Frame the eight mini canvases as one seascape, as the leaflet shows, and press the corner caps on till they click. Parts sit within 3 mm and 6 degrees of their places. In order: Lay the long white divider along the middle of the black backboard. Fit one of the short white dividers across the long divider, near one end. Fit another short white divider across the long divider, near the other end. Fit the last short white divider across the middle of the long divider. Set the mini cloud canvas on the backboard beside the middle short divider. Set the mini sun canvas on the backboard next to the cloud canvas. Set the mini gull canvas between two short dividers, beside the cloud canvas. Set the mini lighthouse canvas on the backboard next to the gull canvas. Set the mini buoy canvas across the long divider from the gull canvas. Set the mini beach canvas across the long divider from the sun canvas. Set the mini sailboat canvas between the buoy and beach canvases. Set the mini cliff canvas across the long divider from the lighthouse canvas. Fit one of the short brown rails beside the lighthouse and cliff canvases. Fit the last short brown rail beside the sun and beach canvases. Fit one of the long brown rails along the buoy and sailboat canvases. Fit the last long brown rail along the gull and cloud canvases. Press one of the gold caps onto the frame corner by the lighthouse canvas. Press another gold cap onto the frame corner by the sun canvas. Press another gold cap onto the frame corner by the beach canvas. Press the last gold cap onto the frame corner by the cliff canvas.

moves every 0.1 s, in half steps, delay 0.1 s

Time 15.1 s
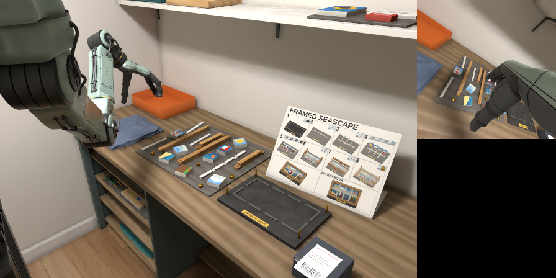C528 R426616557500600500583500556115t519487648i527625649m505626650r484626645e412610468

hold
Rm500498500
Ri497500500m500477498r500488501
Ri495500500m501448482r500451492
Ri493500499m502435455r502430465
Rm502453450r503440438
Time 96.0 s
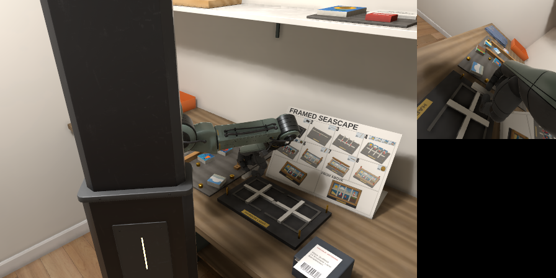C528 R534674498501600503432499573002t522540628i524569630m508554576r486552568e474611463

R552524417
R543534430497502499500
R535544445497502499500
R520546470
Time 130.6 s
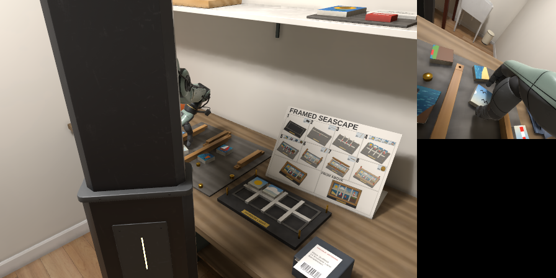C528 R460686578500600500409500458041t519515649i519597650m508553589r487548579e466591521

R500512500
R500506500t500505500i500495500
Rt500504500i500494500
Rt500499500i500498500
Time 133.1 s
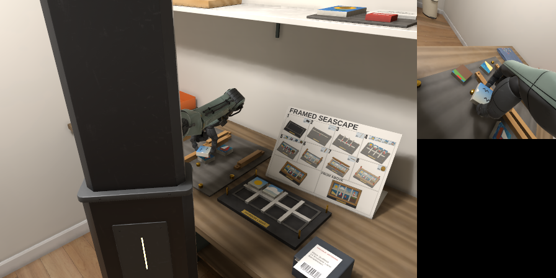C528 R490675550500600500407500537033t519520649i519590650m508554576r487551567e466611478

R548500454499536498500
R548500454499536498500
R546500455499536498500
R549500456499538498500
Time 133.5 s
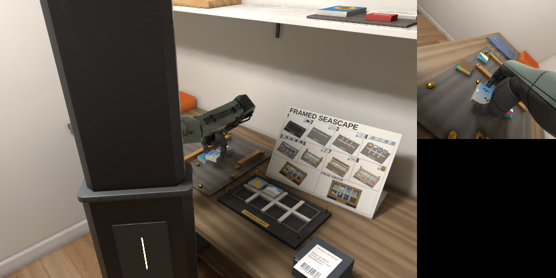C528 R501675540500600500421500561033t519520649i519590650m508554576r487551567e463612470

R548502454499536498500
R548500454499536498500
R546500455499536498500
R546500455499536498500
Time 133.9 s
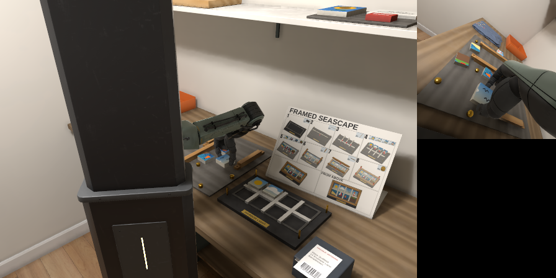C528 R511675530500600500442500581033t519520649i519590650m508554576r487551567e459613464

R546502455499536498500
R549502456499536498500
R549500456499536498500
R548500454497536499500
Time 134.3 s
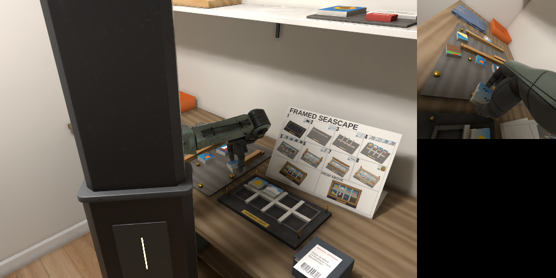C528 R522675520500600501467500594033t519520649i519590650m508554576r487551567e457613462

R548500454497536499500
R546500455499538498500
R546500455499538498500
R548500454499536498500
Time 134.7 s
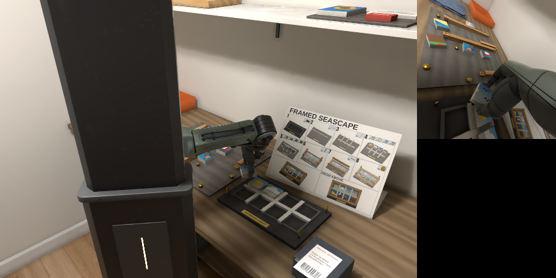C528 R533675510500600500495500600033t519520649i519590650m508554576r487551567e456613460

R549500456499536498500
R547500457497536499500
R547500457497536499500
R548500454499536498500
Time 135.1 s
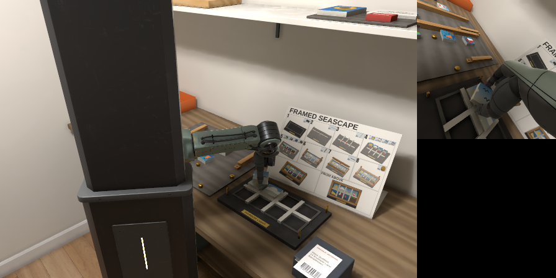C528 R544675500500600500524500597033t519520649i519590650m508554576r487551567e456613459

R548500454499536498500
R547502457499536498500
R549504456499538498500
R547506457499536498500
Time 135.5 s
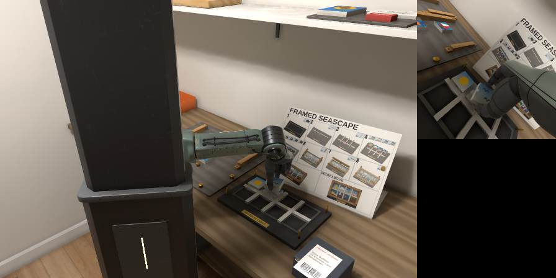C528 R554675490500600500550500587033t519520649i519590650m508554576r487551567e458613459

R542512460499532498500
R534520467498526501500
R521526481498516501500
R511528491499508498500
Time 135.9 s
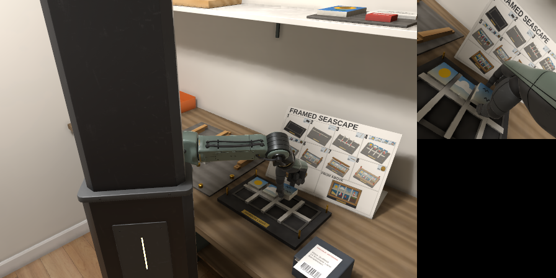C528 R564678481499600500570501572033t519520649i519590650m508554576r487551567e461613458

R503520498499504498500
R500510500
R498506501
R500504500499500498500
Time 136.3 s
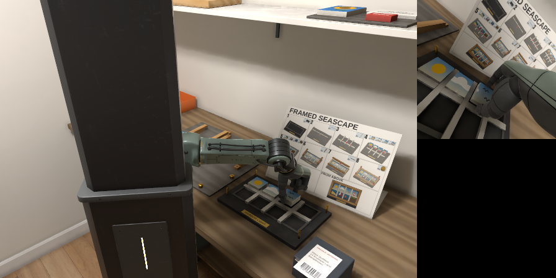C528 R565683480500600500573501569033t519520649i519590650m508554576r487551567e462613458

hold
hold
hold
R500500500503498501500
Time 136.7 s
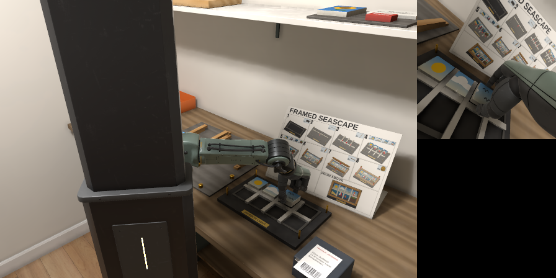C528 R565683480500600499573500569033t519520649i519590650m508554576r487551567e462613458

R502502499507498500500
R501504497
R499508498
R500508500
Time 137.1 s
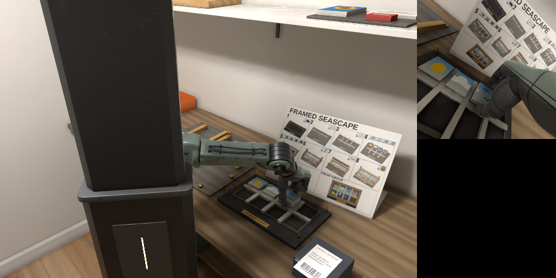C528 R565684479500600502572498569033t519520649i519590650m508554576r487551567e462613458

R501506502500498500500
R500506500
hold
R500502500
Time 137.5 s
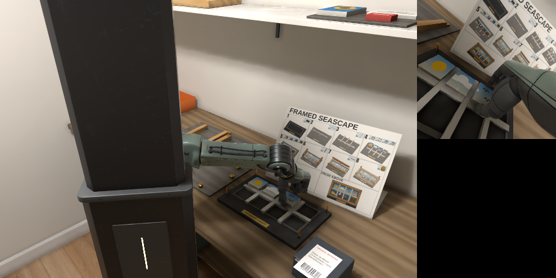C528 R565686479500600502571498570033t519520649i519590650m508554576r487551567e463613458

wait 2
R500500500t501506499i501493499
Rt500501500i500499500
Rt500499500i500501500
hold
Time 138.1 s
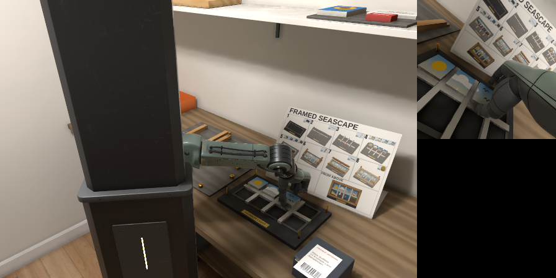C528 R566686479500600502571499570034t519520649i519591650m508554576r487551567e463613458

Rt500499500i500501500
R500496500t500499500
R498480501t500495500i500504500
R496464505t500498500i500503500m500499503r500499502
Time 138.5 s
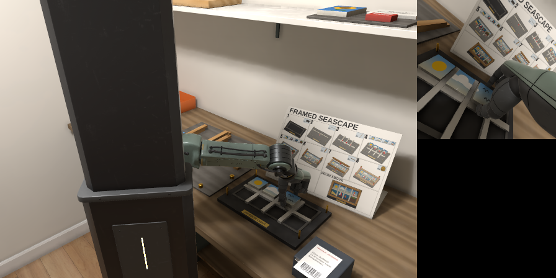C528 R565685479500600502571499570036t519518649i519593650m508554576r487551567e463613458

R477462529t500496500i500505500m500499506r500498506
R454470556m500498509r500497508
R439482574t500499500m500499508r500498508
R433492584m500500506r500499506
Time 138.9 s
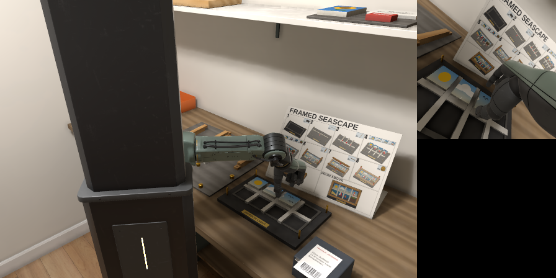C528 R560678486500600502571499570041t519515649i519598650m508552582r487549573e456613459

R432498587500498500500m500501504
R431500585i500500499r500500502
R431500585
R431500585m500500501
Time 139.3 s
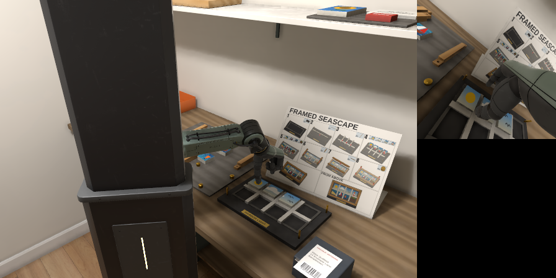C528 R545677505500600501571499570042t519515649i519598650m508553589r487548579e444613457

R433500584503498501500
R435500583
R435502581
R434502582501498502500
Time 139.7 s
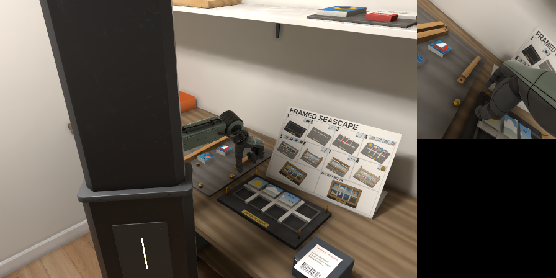C528 R530677523500600501571499571042t519515649i519598649m508552590r487548579e439613452

R434500582
R435500583
R435500583
R433500584
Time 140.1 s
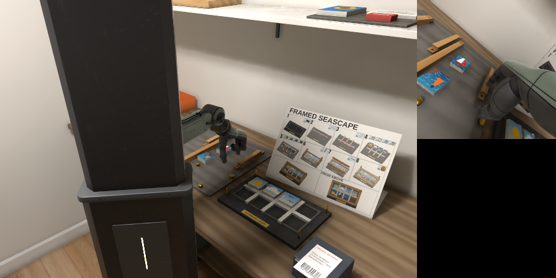C528 R515677541500600501570499571042t519515649i519598649m508552590r487548579e442613450

R431500585501498502500
R432500587
R432500587500498500500
R432500587
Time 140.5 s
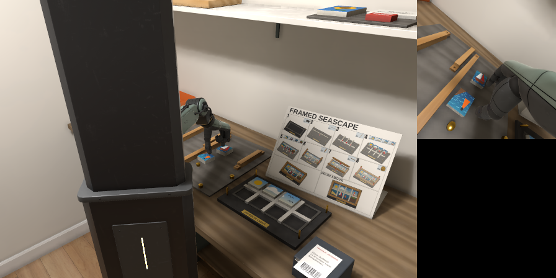C528 R500677560500600501570499572042t519515649i519598649m508552590r487548579e448614456

R431500585501498502500
R431500585
R431500585
R432498587
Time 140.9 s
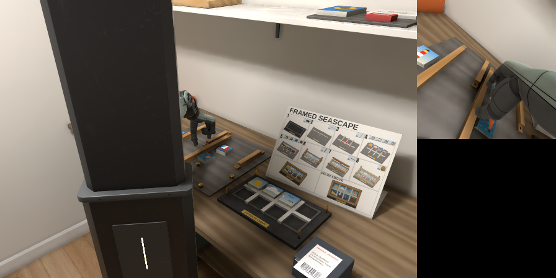C528 R484677579501600501569499572042t519515649i519598649m508552590r487548579e451613469

R431498585498498501500
R431498585
R431500585501498502500
R431500585
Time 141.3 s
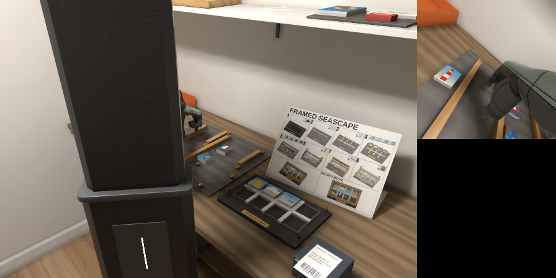C528 R469677598501600499569500573042t519515649i519598649m508552590r487548579e450609488

R440502576
R451504563
R466506542500498500500
R480506525
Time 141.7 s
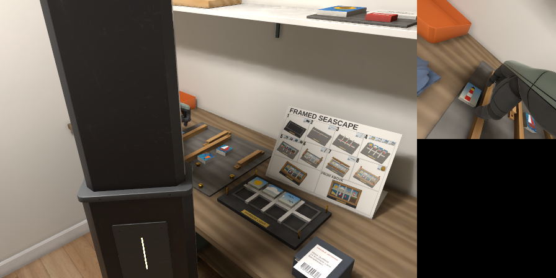C528 R455678615500600500568500573042t519515649i519598649m508552590r487548579e445602506

R490506510
R496502505
R500500500
hold
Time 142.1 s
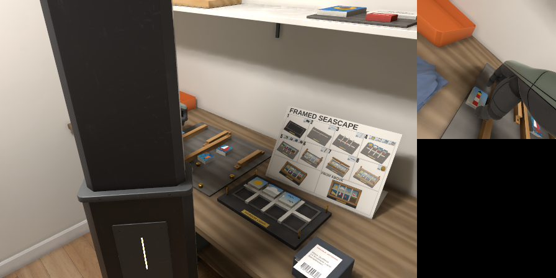C528 R452679619500600500568500574042t519515649i519598649m508552590r487548579e444599511

hold
R500514500
R500536500
R500542500
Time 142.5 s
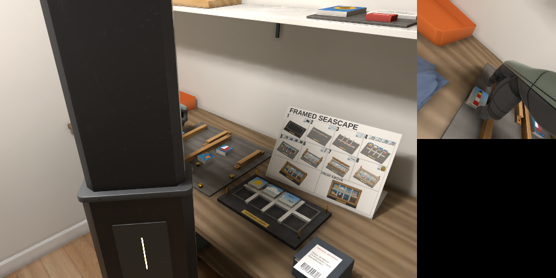C528 R452681619500600500568500574042t519515649i519598649m508552590r487548579e444599511

R501532502t500501500i500499500
R500524500t500504500i500495500
R500516500t500505500
Rt500505500i500495500
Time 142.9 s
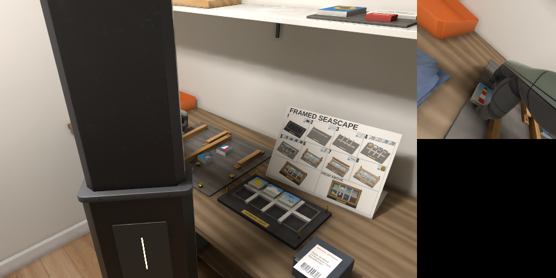C528 R452688619500600499568500574038t519517649i519595649m508552590r487548579e443597515

R502502499t500504500i500495500
Rt500504500
Rt501501500i501499500
R499500498t501505499i501496500m500500498r500501499
Rt500509499i501492499m500499496r500500496
Rt500509499i501491499
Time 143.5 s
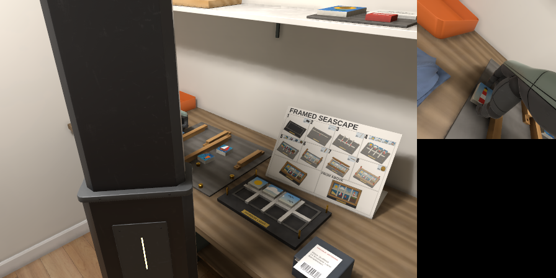C528 R452689619500600500568500574033t520520649i520592650m508553589r487548579e443596515

R500486500t500510499i501489499m500500496r500500496
R500468500m500500496r500500497
R508456491m500500496r500500497
R519450477m500500496r500501497
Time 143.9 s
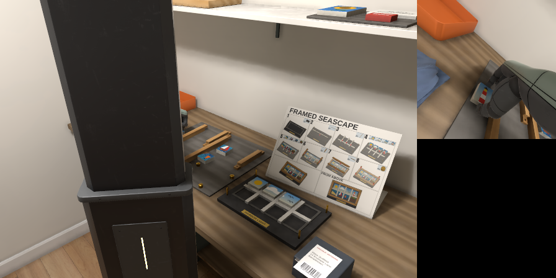C528 R452685619500600500568500574032t519521649i520591650m508552584r487548574e444598513

R533454461501502502500m500500496r500501497
R549468437
R563484420m500500497r500501497
R570494416
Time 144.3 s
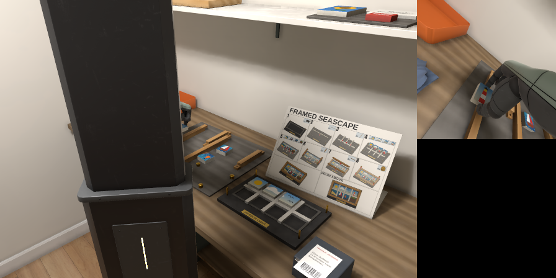C528 R459676610499600501568500573032t519521649i520591650m508552579r487549571e447605499

R570500416m500501498
R569502415499502498500m500502498r500502499
R569502415
R569502415
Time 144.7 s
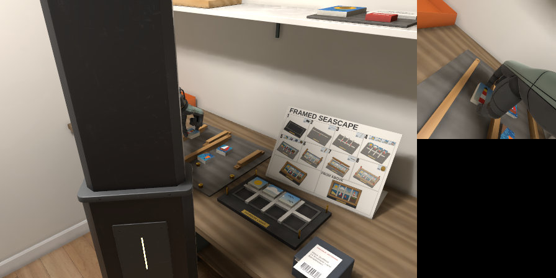C528 R475675591500600501569500573032t519521649i520591650m508553576r487551568e451611480

R568500417
R568500417499502498500
R567502416
R567502416
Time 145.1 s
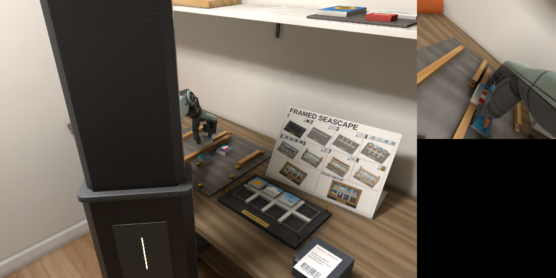C528 R490675573500600501569500572033t519521649i520591650m508554576r487552568e451613464

R567500416
R568500417499502498500
R568500417
R568500417
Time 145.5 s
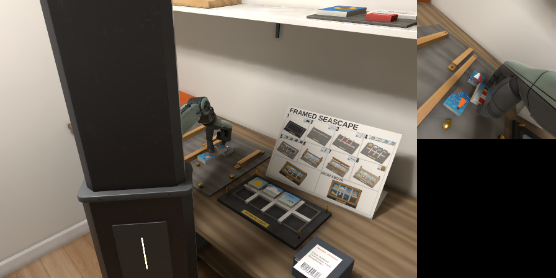C528 R505675554500600501569500572033t519521649i520591650m508554576r487552568e447613453

R567502416497502499500
R567502416
R570500416499502498500
R570500416
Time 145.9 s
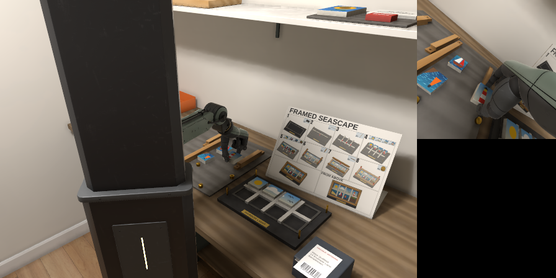C528 R520675535499600500570500571033t519521649i520591650m508554576r487552568e441613451

R568500417
R568500417497502499500
R568500417
R568500417497502499500
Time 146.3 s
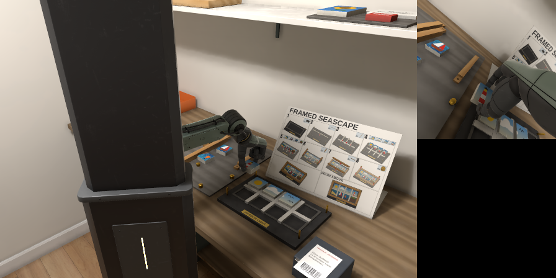C528 R536675517500600501571499571033t519521649i520591650m508554576r487552568e441613454

R570502416
R569500415
R569500415498502501500
R568500417
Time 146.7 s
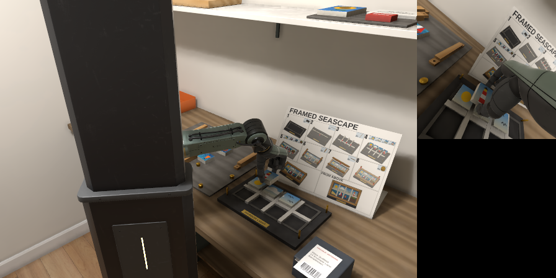C528 R551675498500600501571499570033t519521649i520591650m508554576r487552568e449614459

R568500417497502499500
R568502417
R566504421
R558510428
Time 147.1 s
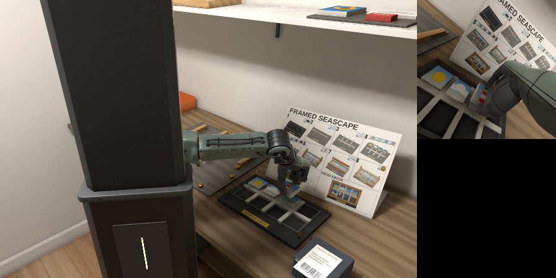C528 R567675480500600501572500570033t519521649i520591650m508554576r487552568e463613458

R547520441
R529528465
R513528483499502498500
R502520496
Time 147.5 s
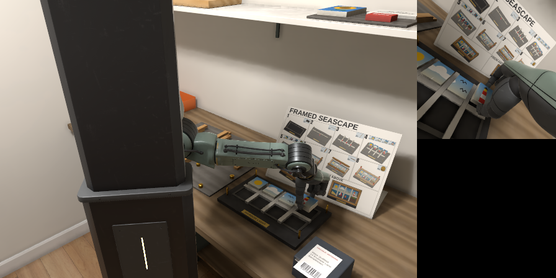C528 R577680467500600501572500570033t519521649i520591650m508554576r487552568e475610455

R500512500
R498506501
hold
Rt502510499
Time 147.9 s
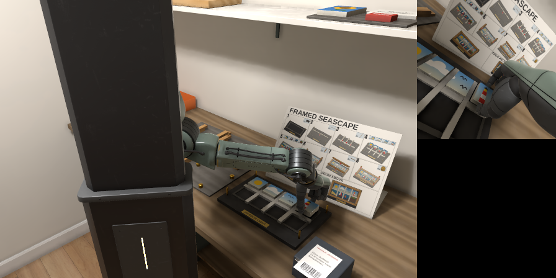C528 R577683466500600500572500569033t519521649i520591650m508554576r487552568e475610455

R500500500
hold
hold
R500500500
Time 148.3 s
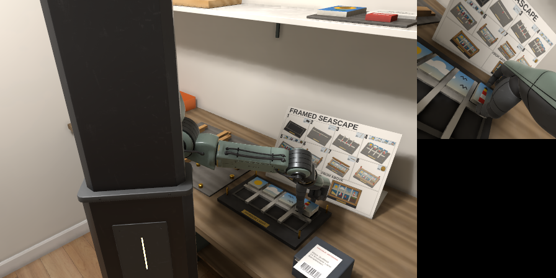C528 R577683466500600500572500569033t520521649i520591650m508554576r487552568e475610455

R501502502
R500504504501502502500
R499506503
R500506500
R500508500
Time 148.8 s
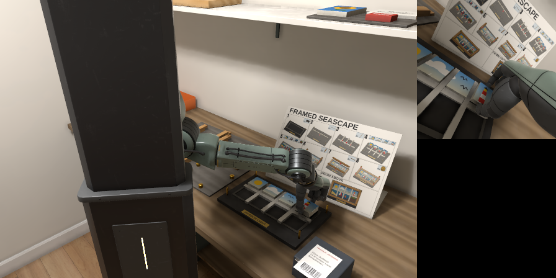C528 R577684467499600501573500568033t521521649i520591650m508554576r487552568e476610455

R500508500
hold
R498502501
R498502501
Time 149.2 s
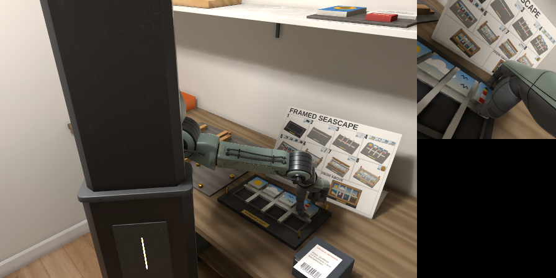C528 R578685467499600501573500568033t520521649i520591650m508554576r487552568e476610455

hold
hold
Rt500508499i501491499
R498500501t500503500i500496500
Rt500499500i500501500
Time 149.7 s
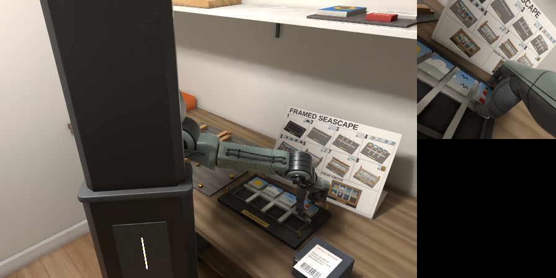C528 R578686467499600501573500568033t519521649i519591650m508554576r487552568e476610455

hold
R500498500t501499500
R500496500t501499500i501500500
R500482500t500498500i500502500
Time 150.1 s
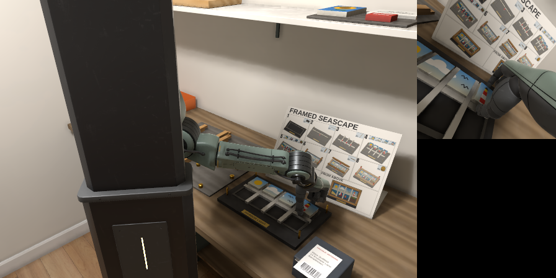C528 R577685467499600501573500568035t520519649i519593650m508554576r487552568e476610455

R496464505t500498500
R481456527t500496500i500504500m500499502r500499502
R462458554500502500500m500499507r500498506
R445466573m500498509r500497508
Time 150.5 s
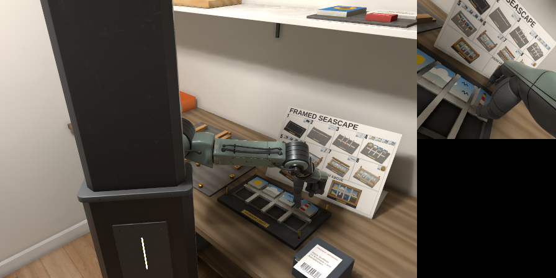C528 R575678471500600501573500568039t520516649i519596650m508553577r487551569e472611456

R435474581i500501500m500499509r500498508
R432478583500496500500m500500507r500499506
R431482581500492500500
R430486579501492502500
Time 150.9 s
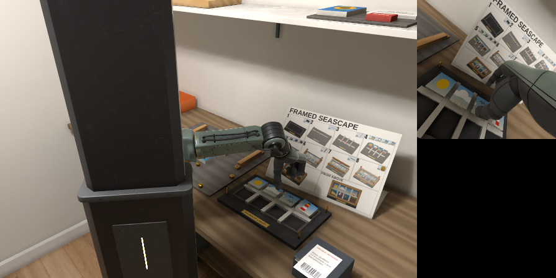C528 R560672488500600500572500569041t520515649i520597650m508552588r487549578e457613459

R429488582501490502500m500500501
R428488580503488501500
R427488578503488501500r500500501
R428488580501486502500
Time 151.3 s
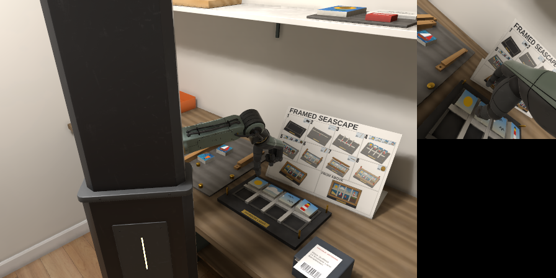C528 R544669506500600500567500574041t520515649i520597650m508552589r487549579e446614458

R429488582501484502500
R428490580503484501500
R429492582503486501500
R430492584503486501500
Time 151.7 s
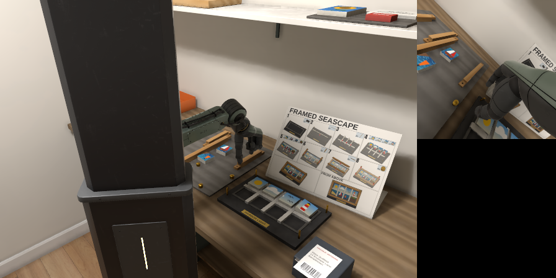C528 R528666524500600499558500581041t520515649i520597650m508552589r487549580e441613454

R432492583503488501500
R432494583501492502500
R430496584501494502500
R427498581
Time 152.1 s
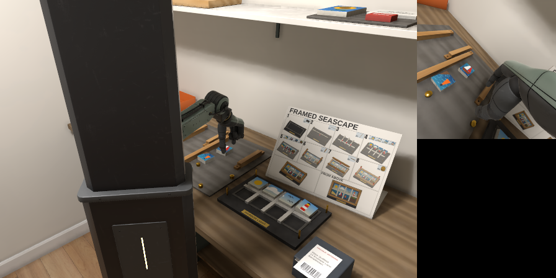C528 R512665542501600499552501585041t520515649i520597650m508552589r487549580e442613451

R422502572503502501500
R415506560503504501500
R408510548501504502500
R402512535501504502500
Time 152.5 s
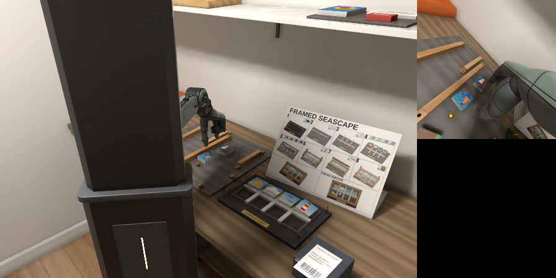C528 R494665557501600499553500585041t520515649i520597650m508552589r487549580e446613451

R397514525
R395518514
R395520509
R395524505501496502500
